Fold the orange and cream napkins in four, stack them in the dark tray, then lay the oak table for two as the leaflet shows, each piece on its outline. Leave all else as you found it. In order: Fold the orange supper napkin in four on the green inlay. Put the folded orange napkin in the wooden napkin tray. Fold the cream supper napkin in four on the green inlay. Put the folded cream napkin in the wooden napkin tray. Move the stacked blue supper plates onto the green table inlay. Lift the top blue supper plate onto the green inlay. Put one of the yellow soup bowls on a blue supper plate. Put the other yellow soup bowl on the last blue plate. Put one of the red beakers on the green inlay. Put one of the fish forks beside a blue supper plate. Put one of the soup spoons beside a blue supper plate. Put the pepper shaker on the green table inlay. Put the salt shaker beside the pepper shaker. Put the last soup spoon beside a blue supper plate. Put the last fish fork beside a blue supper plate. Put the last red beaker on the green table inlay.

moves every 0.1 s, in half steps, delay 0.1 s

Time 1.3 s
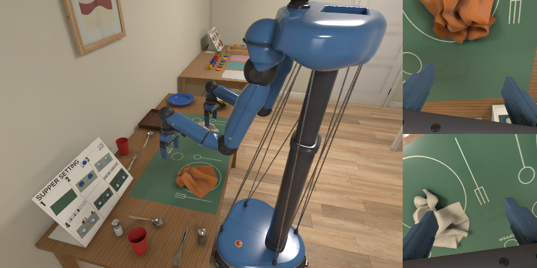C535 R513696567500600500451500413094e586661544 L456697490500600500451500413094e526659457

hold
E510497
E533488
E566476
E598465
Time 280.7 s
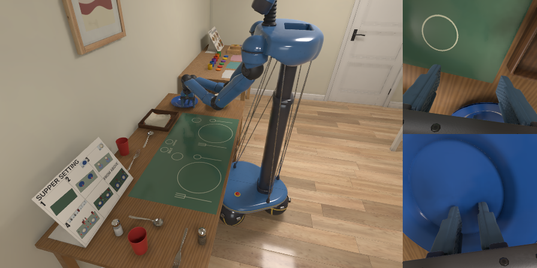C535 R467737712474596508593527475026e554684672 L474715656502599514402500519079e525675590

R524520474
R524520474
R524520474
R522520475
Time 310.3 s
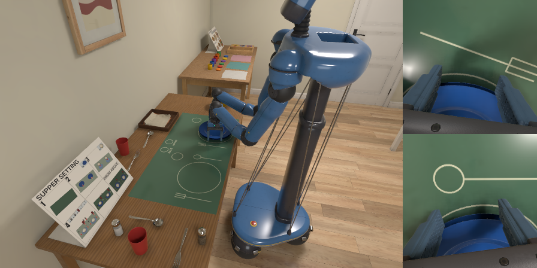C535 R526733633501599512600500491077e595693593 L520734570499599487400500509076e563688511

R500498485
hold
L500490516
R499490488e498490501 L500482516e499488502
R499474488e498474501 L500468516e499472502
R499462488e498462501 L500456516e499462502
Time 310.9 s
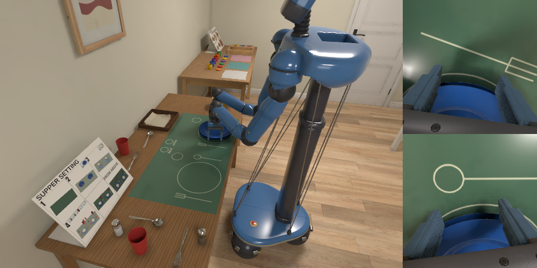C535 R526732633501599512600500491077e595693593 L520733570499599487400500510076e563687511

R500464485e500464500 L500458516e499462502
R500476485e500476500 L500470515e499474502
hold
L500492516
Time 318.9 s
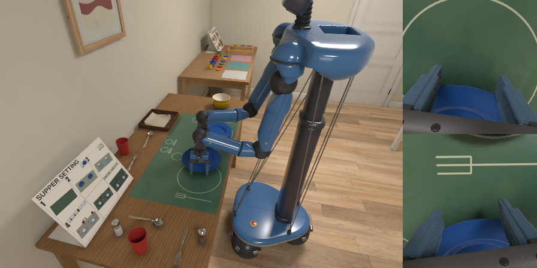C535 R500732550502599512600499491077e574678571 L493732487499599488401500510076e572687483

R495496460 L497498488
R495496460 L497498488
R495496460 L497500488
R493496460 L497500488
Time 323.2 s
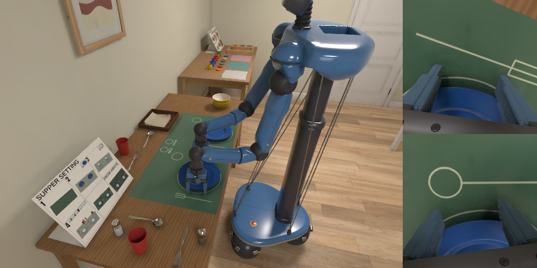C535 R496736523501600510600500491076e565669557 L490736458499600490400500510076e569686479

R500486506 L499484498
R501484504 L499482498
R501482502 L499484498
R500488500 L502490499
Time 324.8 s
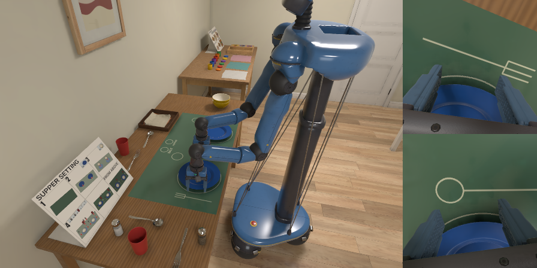C535 R498729529500600510599501490076e567672560 L490730456498600492400499509076e568686478

R537460581500504508500 L502466477503498503500
R537462587502504508492 L500468477503496503500
R536468590502504508500 L501474481505496503500
R536476590502504506500 L498480484503498503500
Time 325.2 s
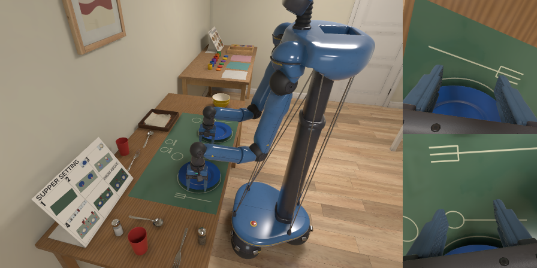C535 R506721547493599511599508487064e580680570 L490723451496600494400496507073e567686477

R536480592501504504500 L498484486503498503500
R534480592499504504495 L499486488502496501497
R537480594 L501486489501496502500
R537482594501502504500 L502486491501496504500
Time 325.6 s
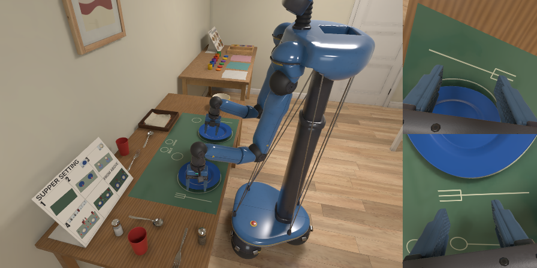C535 R514716567489599510598512484059e591685579 L490720448494600496400494504073e565685475

R535484594501502504500 L500488492501496504500
R535484594499502504496 L499490490501496502500
R533486595499502504500 L500490492501496502500
R533486597501502504500 L498490492501496502500
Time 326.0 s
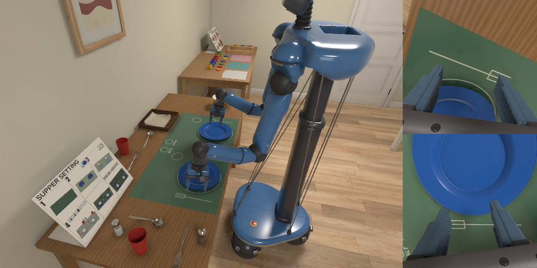C535 R522712588486599509597515483055e602687584 L490717446491600497400492501070e565685475

R533486597501502504500 L498490492502496501500
R533488597501502504495 L498492494503496503500
R533490597501502504500 L500492494501496504500
R533490597499504504500 L500492492501496502500
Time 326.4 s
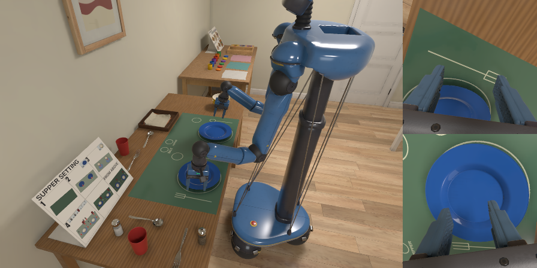C535 R529709610483598509596519481050e608687586 L489715445489599498401489498070e565685474

R534492598499504504500 L498492492501496502500
R534494598501502504496 L498492494501496504500
R532494597501502504500 L498492494
R532496597501502504500 L500492492501496502500
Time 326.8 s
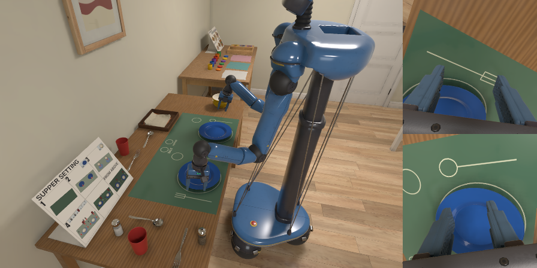C535 R537708631480598508595522479046e608687587 L489713443487599498401487495070e564685473

R532498599501502502500 L497492490502496501500
R534500598499502502497 L498492492503496503500
R532500599499502502500 L498492492503496503500
R532502599 L500492492504496501500
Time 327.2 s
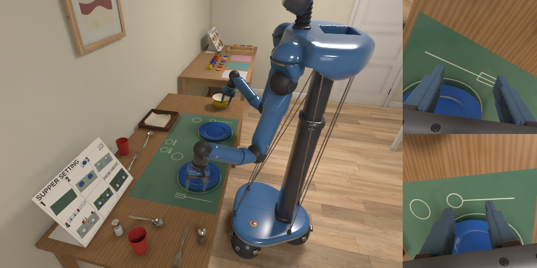C535 R544707652477597507594524477043e605687593 L489712441485599500401485492070e564685472

R533502597500502500500 L499492490504496501500
R533504597500504500500 L497492490502494501500
R532506599 L497492490502494501500
R532506597500502500497 L497492490504496501500
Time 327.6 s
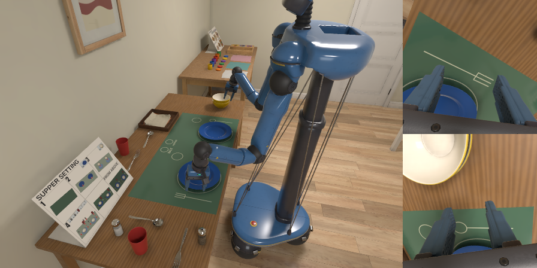C535 R552708674477597507594524475043e601685604 L488710439485599502402485488070e563685471

R531508595 L497492490504496501500
R529508587500502500500 L498494492502496501500
R522506564 L498496494502498501500
R514502542 L499498496502498501500
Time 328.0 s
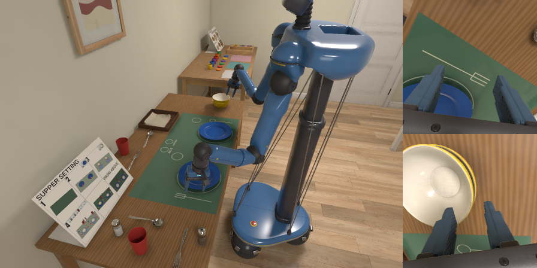C535 R558710692477597506594524474040e599680618 L488709437484599504402485485070e561684470

R507500519
L499500498
R500500500
hold
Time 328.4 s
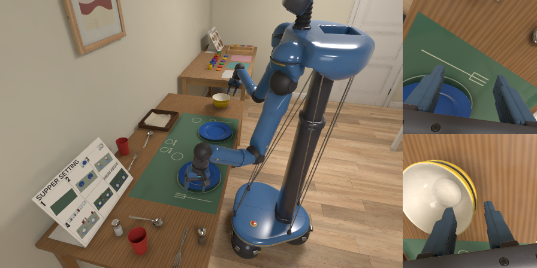C535 R560710697477597506594524474040e599678622 L487708437483598505403484484070e561684469

hold
R500504500498500501500
R501510502496500501496
R499516502494500502500
R499522502492502500493
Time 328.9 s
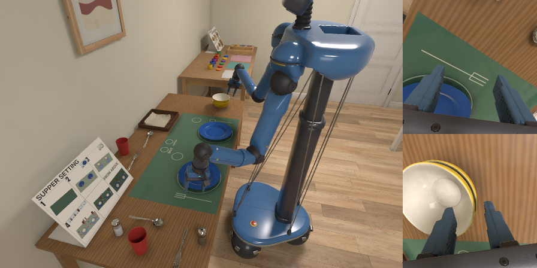C535 R560711698477597505594524474040e599678623 L487708437483598505403484484070e561684469

R497526503492502500500
R496528501494500502500
R496526501
R496524499500500500497
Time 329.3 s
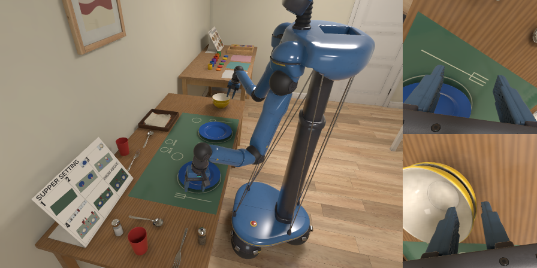C535 R559717698476597500593523472033e598677624 L487708437483598505403484484070e561684469

R496518499
R498512499
hold
hold
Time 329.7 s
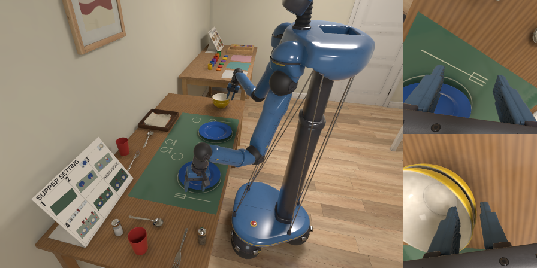C535 R558721698476597500593523472030e598678624 L487708437483598505403484484070e561684469

hold
R500500500500500500470
hold
hold
hold
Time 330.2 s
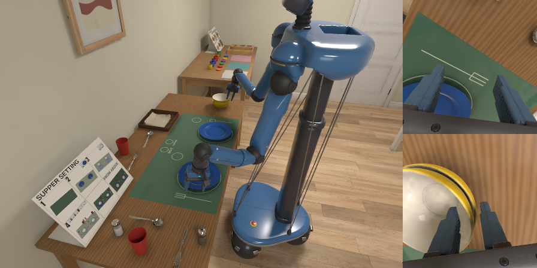C535 R558722698476597500593523472026e598678624 L487708437483598505403484484070e561684469

hold
hold
hold
hold
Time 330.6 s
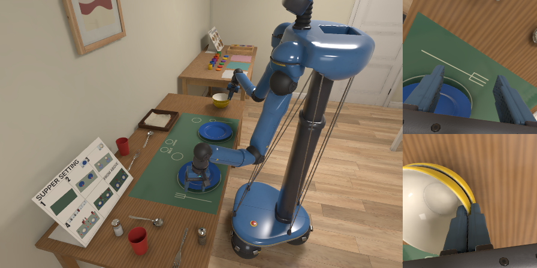C535 R558721698475597500593524472006e598678624 L487708437483598505403484484070e561684469

hold
hold
R501490502
R501476502
R501456502
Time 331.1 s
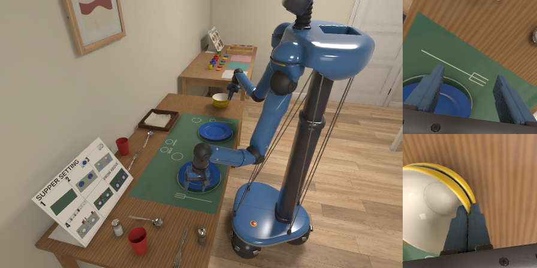C535 R558721698475597500593524472005e598678624 L487708437483598505403484484070e561684469

R500438500504500499500
R499434490510500499500
R498444478512498499500
R494466462
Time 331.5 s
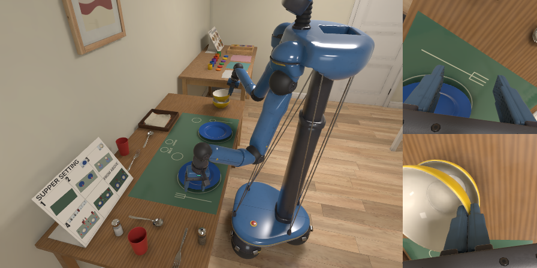C535 R558711698477597502593522472005e597677624 L487708437483598505403484484070e561684469

R490486451502496501500
R487496439501494502500
R487496431500494500500
R485496423498494501500
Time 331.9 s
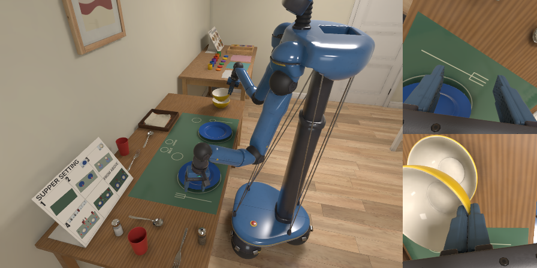C535 R556705687478597506594523476005e598681617 L487708437483598505403484484070e561684469

R484496419499494502500
R484496419501494502500
R482498422501494502500
R481500426501492502500
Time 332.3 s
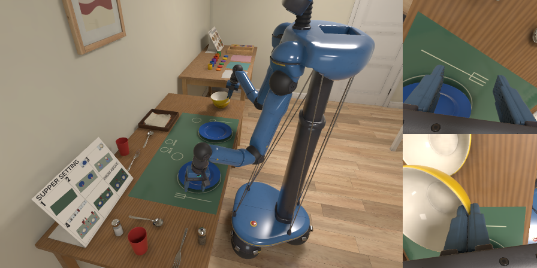C535 R552705669478598505596522481005e600684605 L487708437483598505403484484070e561684469

R480502431501490502500
R481502433499488502500
R483502432499488502500
R485502432499490502500
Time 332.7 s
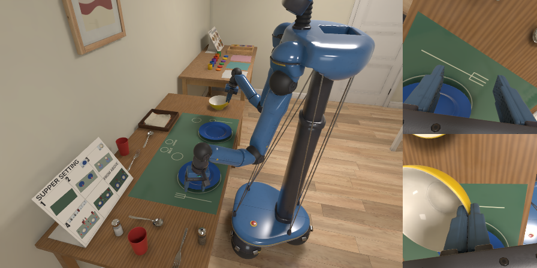C535 R548705653478597503597522488005e604686596 L487708437483598505403484484070e561684469

R485500432499488502500
R483502432501488502500
R483504432500488500500
R482506430498488501500
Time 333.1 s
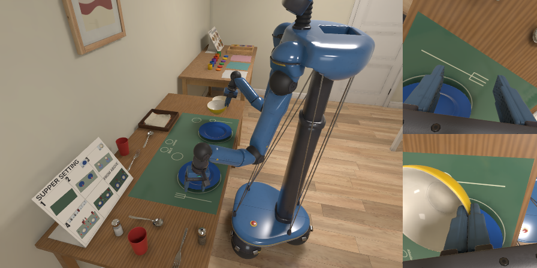C535 R544706638477597501597523496005e608687588 L487708437483598505403484484070e561684469

R480506431499488502500
R483506432499488502500
R483506432499488502500
R481506433499490502500
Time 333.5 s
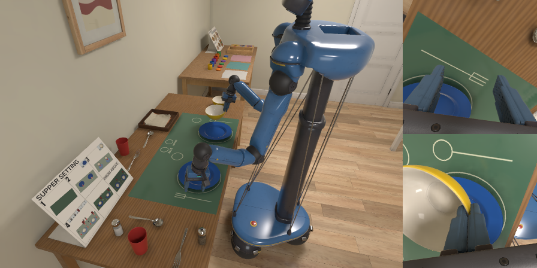C535 R540708622478598499597522505005e613687584 L487708437483598505403484484070e561684469

R483506432499490502500
R480504431499488502500
R480502431501488502500
R481502433501488502500
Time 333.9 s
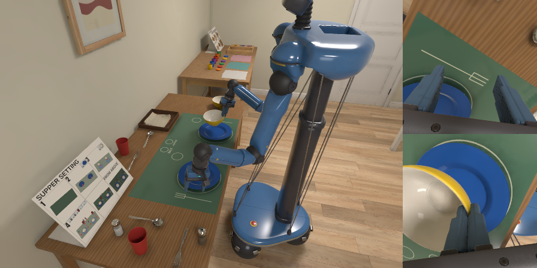C535 R536710607478597497596522514005e617687583 L487708437483598505403484484070e561684469

R481502433499486502500
R479504433498486501500
R479504433498488501500
R479502431499488502500
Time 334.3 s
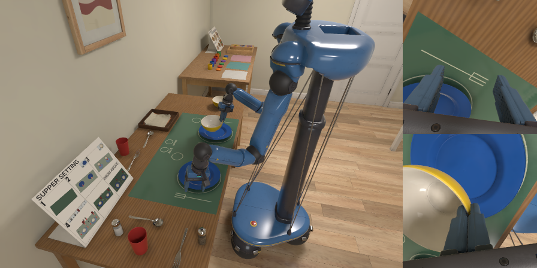C535 R533711594478598495595522522005e616687584 L487708437483598505403484484070e561684469

R479500431499488502500
R479500433499488502500
R479502433499488502500
R479502431498488501500
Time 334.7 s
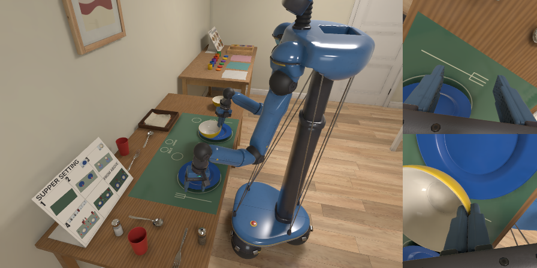C535 R527712577479598493592522532005e613687585 L487708437483598505403484484070e561684469

R479500433498488501500
R479500433499486502500
R479502433499488502500
R481502433499488502500
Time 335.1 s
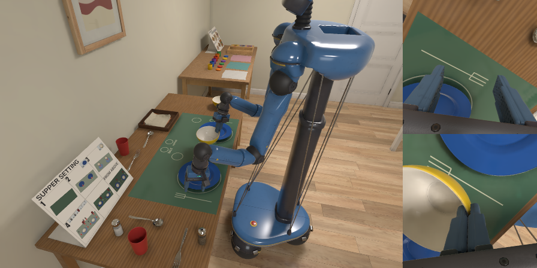C535 R523713561480598491589522541005e606687584 L487708437483598505403484484070e561684469

R480500431499488502500
R480500431499490502500
R480500431498492501500
R482500428498492501500
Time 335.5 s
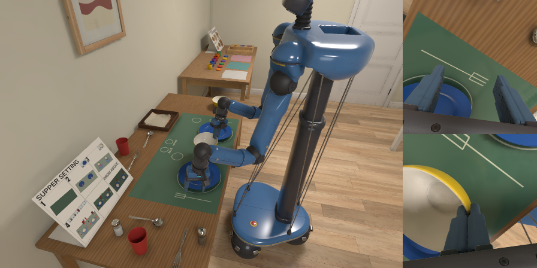C535 R518714546481598489585522549005e599686580 L487708437483598505403484484070e561684469

R481500426499492502500
R482500428499492502500
R484500430499492502500
R485500432497492503500
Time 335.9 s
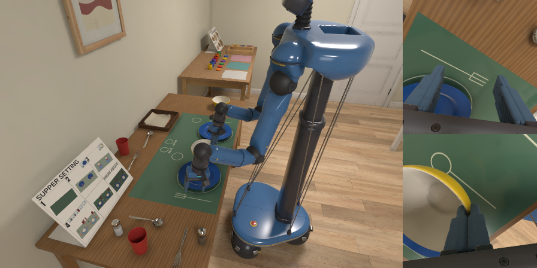C535 R514715530482598488581522554005e591684573 L487708437483598505403484484070e561684469

R483500432498490501500
R482502436498492501500
R483504438499492502500
R487514446499494502500
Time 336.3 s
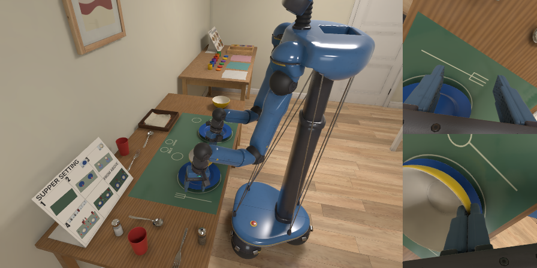C535 R510716514483598487578522559005e584681566 L487708437483598505403484484070e561684469

R489520453499496502500
R493520467
R495516481
R498508492
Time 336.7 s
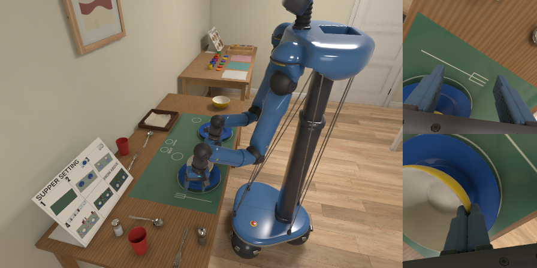C535 R508721504483598486576522562005e580678560 L487709437483598505403484484070e561684469

hold
hold
hold
hold
R500500500497500503500
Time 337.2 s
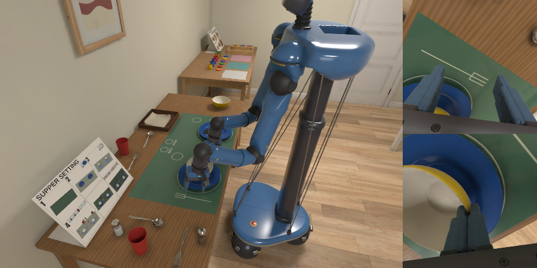C535 R507722503483598486576522562005e580678560 L487708437483598505403484484070e561684469

R499500498495500504500
R499502498492500502500
R497504497490500503500
R497506497488500503500
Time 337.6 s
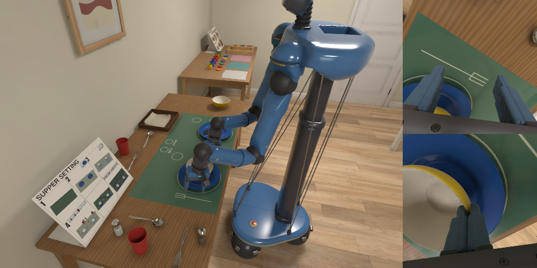C535 R507723502482597482575525561005e580678561 L487708437483598505403484484070e561684469

R499506496488500503500
R499506498490500503500
R499506498493500504500
R500508500495500504500
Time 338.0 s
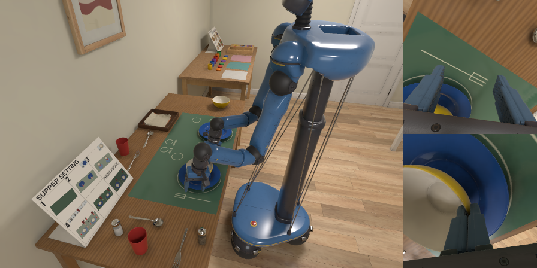C535 R507725502481595475575531559005e582679563 L487708437483598505403484484070e561684469

R502506499
R502504499
hold
R500502500
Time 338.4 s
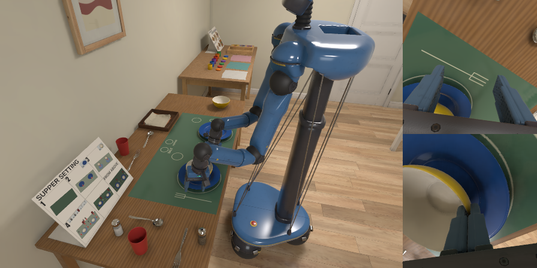C535 R507726502479594474574533558005e583680564 L487708437483598505403484484070e561684469

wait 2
R500498500
hold
R500498500499500502500
hold
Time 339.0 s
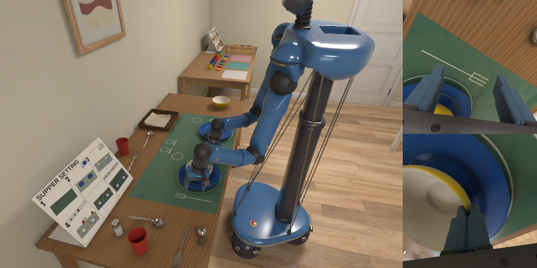C535 R507726502480594474574532558005e583680564 L487709437483598505403484484070e561684469

R500496500500500500500
R500496500
hold
R500498500
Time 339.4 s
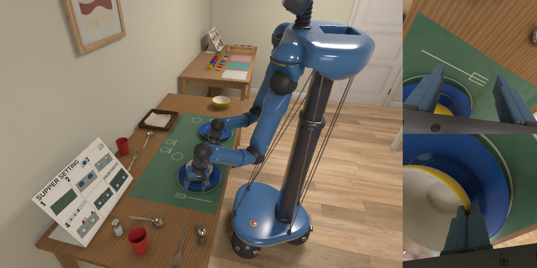C535 R507726502480594474575532558005e583680564 L487708437483598505403484484070e561684469

R500500500498500501510
R500500500500500500509
hold
hold
R502500499498500501510
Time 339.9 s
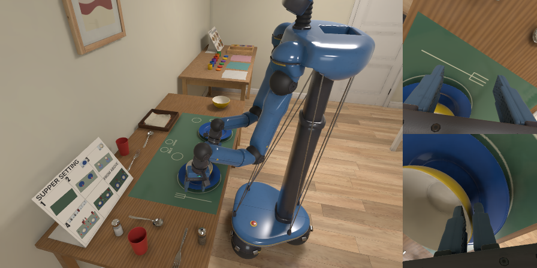C535 R507726502480595474575532558014e583680563 L487708437483598505403484484070e561684469

hold
hold
hold
hold
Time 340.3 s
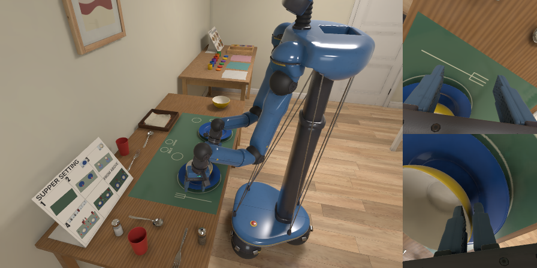C535 R507726501480594473575533558018e583680564 L487708437483598505403484484070e561684469

hold
R501500502500500500506
hold
R500498500
